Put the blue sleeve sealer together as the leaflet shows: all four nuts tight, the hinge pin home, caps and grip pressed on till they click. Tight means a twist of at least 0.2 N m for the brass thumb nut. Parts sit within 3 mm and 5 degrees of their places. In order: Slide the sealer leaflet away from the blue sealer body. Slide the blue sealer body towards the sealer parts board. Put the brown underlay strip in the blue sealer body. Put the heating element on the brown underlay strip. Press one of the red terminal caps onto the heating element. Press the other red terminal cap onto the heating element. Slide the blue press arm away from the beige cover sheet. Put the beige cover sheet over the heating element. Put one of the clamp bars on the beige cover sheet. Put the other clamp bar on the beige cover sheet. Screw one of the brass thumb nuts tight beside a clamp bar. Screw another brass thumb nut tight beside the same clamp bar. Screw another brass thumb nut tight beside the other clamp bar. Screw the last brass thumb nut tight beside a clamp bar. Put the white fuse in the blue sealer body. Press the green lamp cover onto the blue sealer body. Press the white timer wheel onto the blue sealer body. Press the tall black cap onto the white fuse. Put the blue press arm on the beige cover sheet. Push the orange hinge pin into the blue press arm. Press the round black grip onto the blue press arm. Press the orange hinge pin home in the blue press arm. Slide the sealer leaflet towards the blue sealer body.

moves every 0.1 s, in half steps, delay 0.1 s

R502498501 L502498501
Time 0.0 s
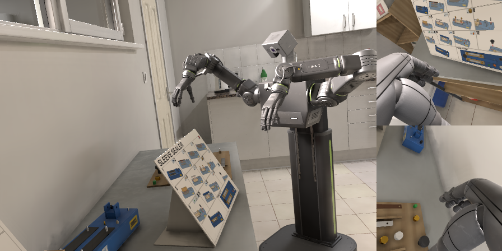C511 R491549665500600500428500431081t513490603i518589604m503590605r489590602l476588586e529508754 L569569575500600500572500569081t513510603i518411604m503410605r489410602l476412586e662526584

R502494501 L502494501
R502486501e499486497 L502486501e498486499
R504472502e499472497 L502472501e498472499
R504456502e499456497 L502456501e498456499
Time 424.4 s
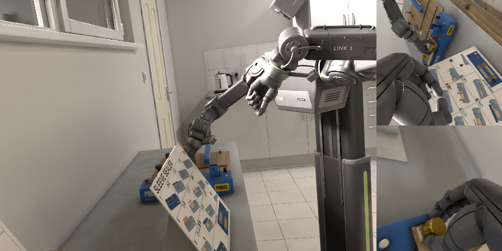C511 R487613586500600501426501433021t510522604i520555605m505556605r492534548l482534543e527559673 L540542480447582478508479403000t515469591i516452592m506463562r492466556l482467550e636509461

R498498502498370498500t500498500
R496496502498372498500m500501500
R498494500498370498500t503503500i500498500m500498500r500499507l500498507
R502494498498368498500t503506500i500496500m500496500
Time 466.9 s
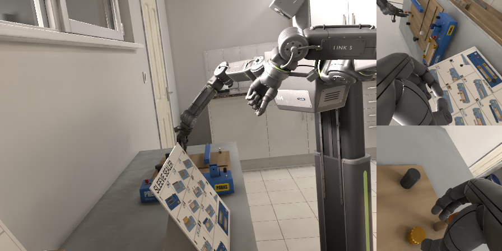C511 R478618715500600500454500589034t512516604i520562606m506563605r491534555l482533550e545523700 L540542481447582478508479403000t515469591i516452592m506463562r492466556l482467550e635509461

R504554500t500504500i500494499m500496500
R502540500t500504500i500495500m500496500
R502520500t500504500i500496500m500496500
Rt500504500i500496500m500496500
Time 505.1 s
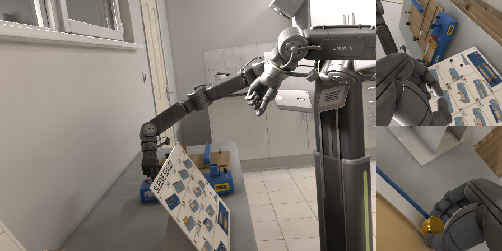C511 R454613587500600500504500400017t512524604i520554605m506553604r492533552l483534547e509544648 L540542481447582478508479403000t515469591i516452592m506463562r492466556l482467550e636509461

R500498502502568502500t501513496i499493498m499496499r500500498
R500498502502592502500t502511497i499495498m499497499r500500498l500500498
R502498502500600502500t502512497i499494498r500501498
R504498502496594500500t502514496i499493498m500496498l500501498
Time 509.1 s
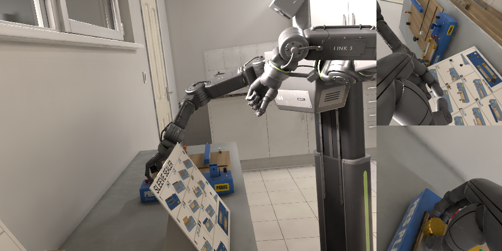C511 R454613587500600500400500508020t509522605i520554605m505554605r492533551l482533546e507539647 L540542480447582478508479403000t515469591i516452592m506463562r492466556l482467550e636509461

R504498504500376500500t501499500i500504500m500503500e507466547
R504498502498386500500t500498500
R500498502498398500500
R496496502498410500500
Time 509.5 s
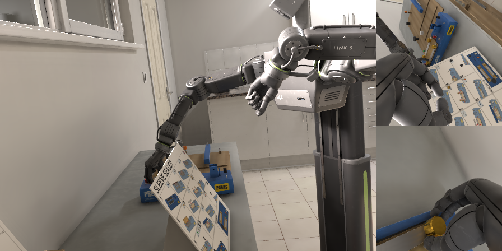C511 R455613587501600501421501439025t510520605i520558605m505557605r492533551l482533546e508533656 L540542481447582478508479403000t515469591i516452592m506463562r492466556l482467550e636509461

R496496500498420502500
R498494500498420502500t503505500i500497500m500498500r500500505l500500504e512562499
R500496500500402500500t503507500i500495500m500496500
R502498504498388498500t502502500i500495500
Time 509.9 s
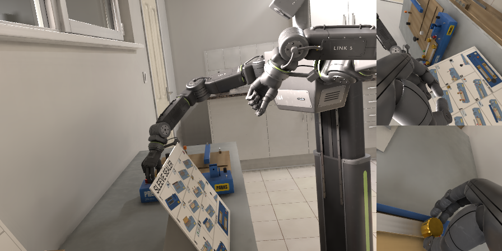C511 R454612587500600502459501409024t511520605i520557605m505556605r492533553l482533548e509535656 L540542480447582478508479403000t515469591i516452592m506463562r492466556l482467550e636509461

R504498500496412498500i500495500m500496501
R506500497496450500500t500505499i499497499m500499500
Rt501512497i499496498m500498498r500500498l501500499
Rt502518495i499495498m500496497l501500498
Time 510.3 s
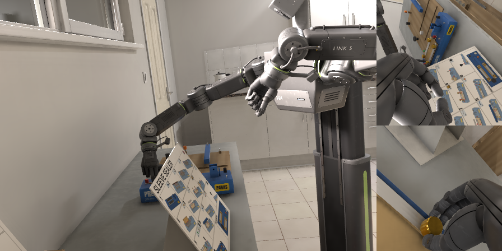C511 R454613587500600500505500400019t513522605i520554605m505553605r492533556l482533550e509544648 L540542480447582478508479403000t515469591i516452592m506463562r492466556l482467550e636509461

R504498502500500500500r500500497
R502498500500502500500t502517495i499492498m500494498l500500498
R504496500500512500500t502517495r500500498l500500498
R504496500500526500500t502518494i499491497r500500498
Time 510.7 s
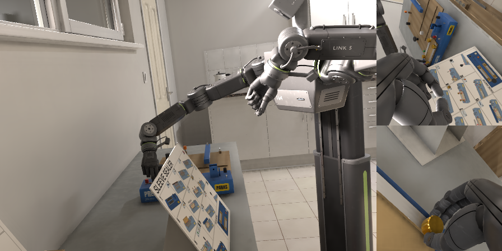C511 R454613587500600500505500400017t512524604i520555605m505553604r492533553l482533547e509544648 L540542481447582478508479403000t515469591i516452592m506463562r492466556l482467550e636509461

R502498500500550500500r500500498l500500498
R502498502500570500500t503516495i499493498r500500498
R502498502500582502500t504514496i499494499m499495498r500500498l500501498
R502498500500586502500i499495499m499496498r500500498
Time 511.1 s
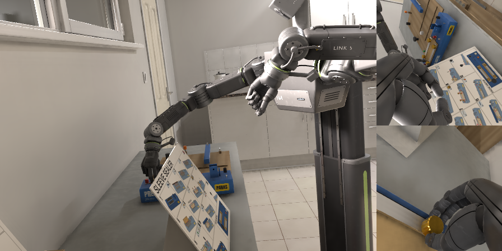C511 R454613587500600501474501403016t511525604i520554605m505553605r492533550l482533545e510542653 L540542481447582478508479403000t515469591i516452592m506463562r492466556l482467550e636509461

R502498500498588500500t505515496i499493498m500495498r500501498l500501498
R504498500498588498500t505517495i499492498m500494498
R504498500498588500500t506518494i498492497l500501499
R502496498498588502500t508517494m500493497r500501499
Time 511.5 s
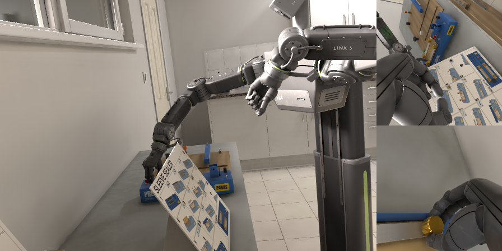C511 R454613587501600501430501429016t509525604i521554605m505553605r492534548l482534543e509535658 L540542480447582478508479403000t515469591i516452592m506463562r492466556l482467550e636509461

R502496498498590502500m500492496
R500496500498588502500t511517495
R500496500500572502500e495516470
R502498500500482500500t513518494m499492497r499501499
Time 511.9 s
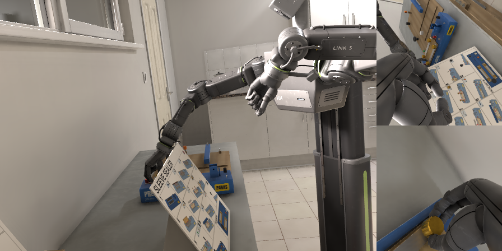C511 R454613587500600500404500472015t507525604i520553605m506553604r492535548l482535543e510539656 L540542481447582478508479403000t515469591i516452592m506463562r492466556l482467550e636509461

Rm499495499
hold
Ri499489497m500498499r500501500
hold
